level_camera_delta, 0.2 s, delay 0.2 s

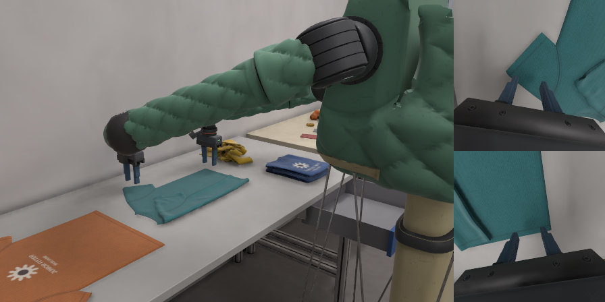R -74 617 1765, 0 100 -1, -77 0 64, 44. L -367 618 1556, 1 100 0, 76 -1 -64, 44. Base. Camera 1473, 0 31 95, 100 0 0

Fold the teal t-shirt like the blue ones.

R482509514500500500500 L480509514500500501500 B500500500
